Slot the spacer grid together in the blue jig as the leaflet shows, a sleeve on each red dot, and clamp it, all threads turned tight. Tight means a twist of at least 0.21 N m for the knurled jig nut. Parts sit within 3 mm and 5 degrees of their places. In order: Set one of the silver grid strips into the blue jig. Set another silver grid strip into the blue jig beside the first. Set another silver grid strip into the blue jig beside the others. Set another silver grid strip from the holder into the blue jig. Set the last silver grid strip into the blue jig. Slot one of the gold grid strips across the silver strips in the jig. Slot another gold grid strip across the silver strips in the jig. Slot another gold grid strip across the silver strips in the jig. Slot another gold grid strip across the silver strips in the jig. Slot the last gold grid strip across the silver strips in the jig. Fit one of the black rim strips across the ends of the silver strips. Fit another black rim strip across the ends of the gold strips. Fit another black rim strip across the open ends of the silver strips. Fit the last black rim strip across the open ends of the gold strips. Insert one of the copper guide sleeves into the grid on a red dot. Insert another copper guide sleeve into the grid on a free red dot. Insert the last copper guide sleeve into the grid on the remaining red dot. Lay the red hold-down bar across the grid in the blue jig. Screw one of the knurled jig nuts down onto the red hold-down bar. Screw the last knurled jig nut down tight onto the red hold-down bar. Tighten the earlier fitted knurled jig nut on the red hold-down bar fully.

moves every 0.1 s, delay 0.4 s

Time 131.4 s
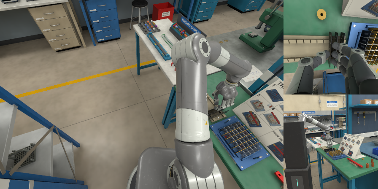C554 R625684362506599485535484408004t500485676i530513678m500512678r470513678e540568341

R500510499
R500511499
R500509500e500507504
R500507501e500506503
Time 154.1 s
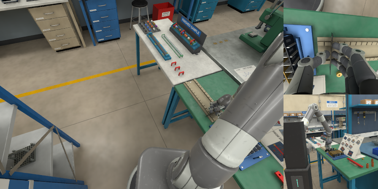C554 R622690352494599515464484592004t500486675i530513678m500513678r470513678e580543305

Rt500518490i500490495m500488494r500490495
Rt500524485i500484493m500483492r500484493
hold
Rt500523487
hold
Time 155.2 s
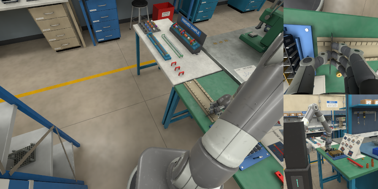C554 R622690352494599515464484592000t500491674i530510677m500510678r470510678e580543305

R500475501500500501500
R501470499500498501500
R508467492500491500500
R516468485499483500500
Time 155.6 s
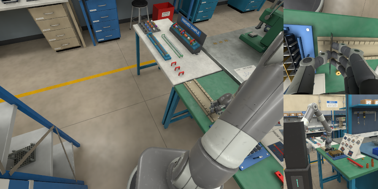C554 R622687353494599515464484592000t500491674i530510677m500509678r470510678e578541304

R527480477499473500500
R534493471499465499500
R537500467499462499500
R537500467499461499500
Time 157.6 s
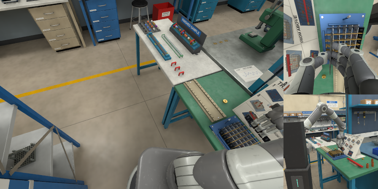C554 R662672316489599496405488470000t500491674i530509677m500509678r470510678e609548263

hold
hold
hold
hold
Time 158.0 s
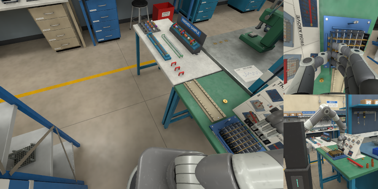C554 R664677314490599496407489464000t500491674i530509677m500509678r470510678e614553258

R500501499501500500500
R500503499
R500504500
R500504500
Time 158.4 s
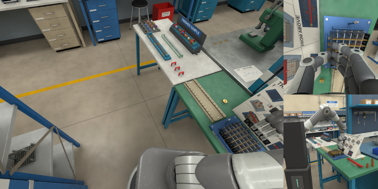C554 R664677314490599496407489464000t500491674i530509677m500509678r470510678e614553258

R500503500
hold
R500501500
R499501501
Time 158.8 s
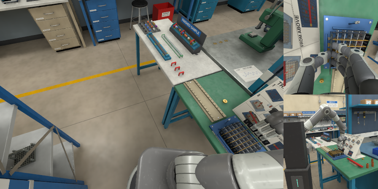C554 R664678314490599497407489464000t500491674i530509677m500509678r470510678e614554258

R500502500
R500502500
R500503500
R500504500
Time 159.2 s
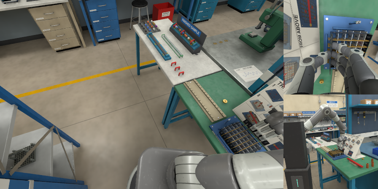C554 R664679314490599497407489464000t500491674i530509677m500509678r470510678e615554258

R500505500
R500505500
R500504500
R500504500
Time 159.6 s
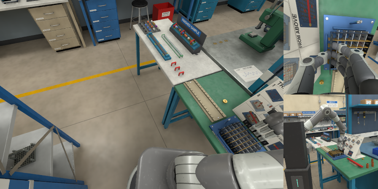C554 R664681314490599497407489464000t500491674i530509677m500509678r470509678e615555258

R500504500
R500505500
R499505500r500485493
R499504500
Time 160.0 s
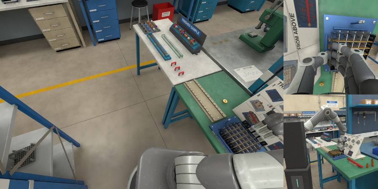C554 R664683314490599497407489464000t500491674i530509677m500509678r470510678e616556258

R500499500
hold
hold
hold
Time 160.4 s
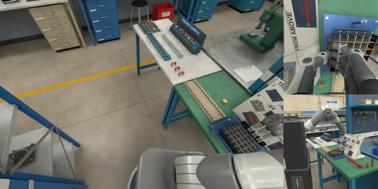C554 R664685314490599497407489464000t500491674i530510677m500509678r470509677e617557259

hold
hold
hold
R500499500
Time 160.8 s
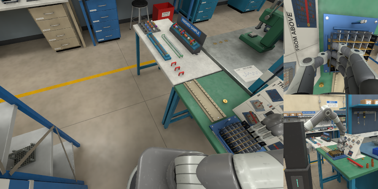C554 R664684314490599497407489464000t500491674i530510677m500509678r470509677e617557259

hold
R500500499
hold
R500501500
R500501501
R499501502
hold
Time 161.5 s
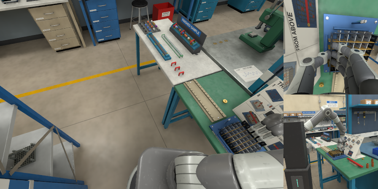C554 R665684314490599497407489464000t500491674i530510677m500509678r470509677e617557259

R499500500
R500499498
R501499498
R501500498
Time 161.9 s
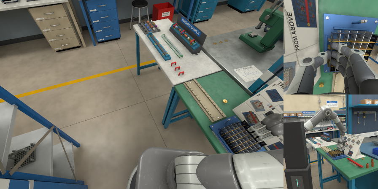C554 R664685314490599497407489464000t500491674i530510677m500509678r470509677e617557259

R500502499
R500503500
R500504500
R500504500
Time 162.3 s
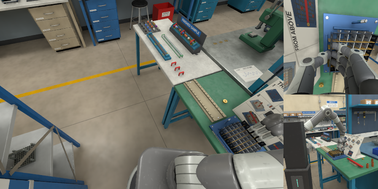C554 R664685314490599497407489464000t500491674i530510677m500509678r470509677e617557259

R500504500
R500504500
hold
hold
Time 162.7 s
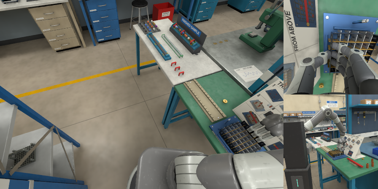C554 R664686314490599497407489464000t500491674i530510677m500509678r470509677e617557259

Rt500519490i500487495m500486494r500487495
Rt500508496i500495498m500494498r500495498
Rt500499500i500501500m500501500r500501500
Rt500498500i500502500m500502500r500502500
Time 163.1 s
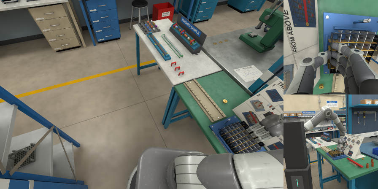C554 R664687314490599497407489464000t500491674i530510677m500509678r470509677e618558259

Ri500502500r500502500
hold
hold
R500493500i500501500
R499482499
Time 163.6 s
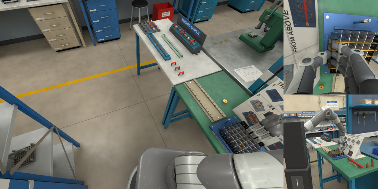C554 R664687314490599497407489464000t500489675i530511678m500511678r470510677e618558259

R497472498500500499500
R492468498500500498500t500499500m500501500
R484472495501500496500t500498500r500501500
R477481491502500494500t500497501r500501501
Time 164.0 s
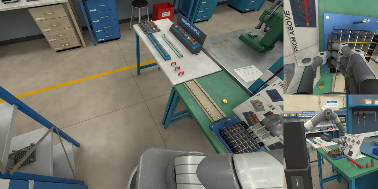C554 R664685314490599497407489464000t500488675i530512678m500512678r470512677e617558259

R477489491502500495500
R483496494501500497500i500501500
R491500497501500498500
R496500499
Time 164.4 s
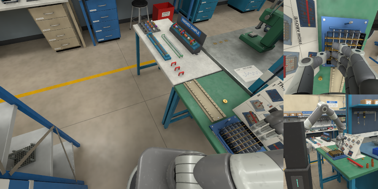C554 R659673312495600498407495464002t500487675i530512678m500512678r470512677e608548257

hold
hold
hold
hold
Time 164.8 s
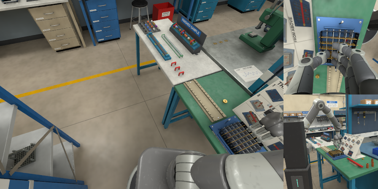C554 R653671310500600500407501464003t500486676i530513678m500512678r470513678e600540254

hold
Rt500492504i500511504m500508503r500512504
Rt500469508i500536508m500531507r500539508
Rt500446507i500581497m500557505r500582496
Rt500436499i500589484m500562498r500588483
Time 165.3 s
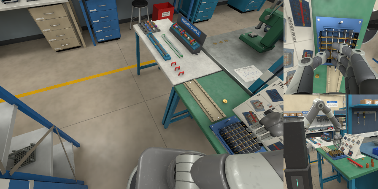C554 R653671310500600500407500464003t500486676i530513678m500512678r470513678e599540254

Rt500446493i500567478m500550493r500565478
Ri500533483
Rt500483494i500513490r500516489
Ri500509493r500513490
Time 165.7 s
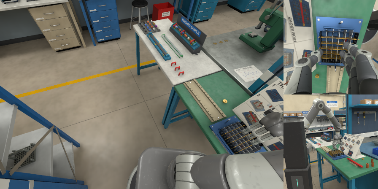C554 R653671310500600500407500464077t500452684i530567685m500552686r470568685e599540254

R500499500i500506495
R500492500i500505496
R500482500i500506495
R500480500i500506495
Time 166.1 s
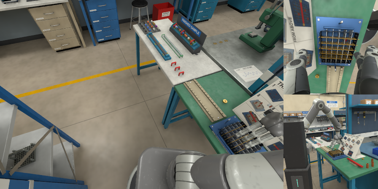C554 R653671310500600500407500464152t500410677i530615666m500589678r470617663e599540254

R499483500
R500490500
hold
R500500500
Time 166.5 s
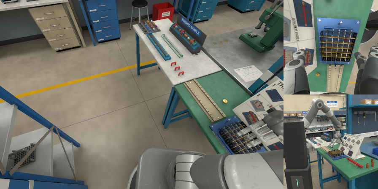C554 R653666310500600500407500464152t500408676i530622660m500590678r470625657e597538254

hold
hold
hold
B500500495
B501500484
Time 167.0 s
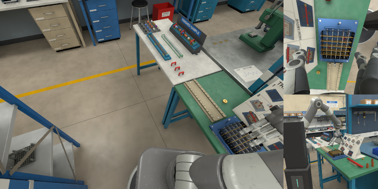C554 R653662310500600500407500464152t500408676i530625657m500590678r470625657e594537253

B502500470
R501500499 B503500458
B504500448
B504500439
R500500499 B505500433
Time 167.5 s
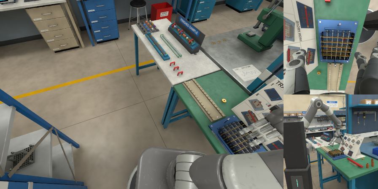C554 R653662310500600500407500464152t500408676i530625657m500590678r470625657e595537254

B505500428
B505500426
B505500427
B505500431
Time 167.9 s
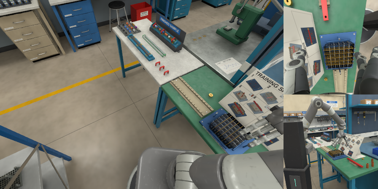C554 R653662310500600500407500464152t500408676i530625657m500590678r470625657e595537253

B505500436
B504500445
B503500454
B502500465
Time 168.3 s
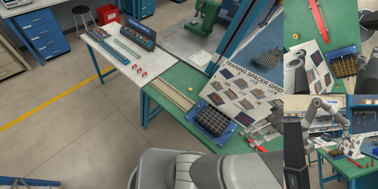C554 R653662309500600500407500464152t500408676i530625657m500590678r470625657e594537253

R499499501 B502500478
B501500491
R499500502
hold
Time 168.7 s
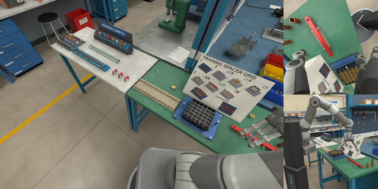C554 R653662309500600500407500464152t500408676i530625657m500590678r470625657e594537253

hold
R503501502500501500500t500504500m500497500
R507501504500502500500t500512500m500488500
R510501505500503500500t500512500
